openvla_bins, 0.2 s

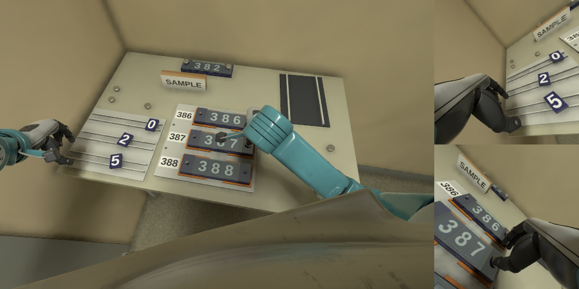R 95 -28 581, 1 47 88, 17 -87 46, 30, tips 15 24 125, 21 69 125, 4 69 126. L -381 13 513, 0 47 88, 26 85 -46, 32, tips 15 -14 124, 15 -79 125, 7 -43 74. Base. Camera 556, 0 -47 -88

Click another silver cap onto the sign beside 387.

129 127 133 127 128 128 79 128 128 128 128 128 128 128 128 128 128 128 128 128 128 128 86 128 128 128 128 128 128 128 128 128 128 128 128
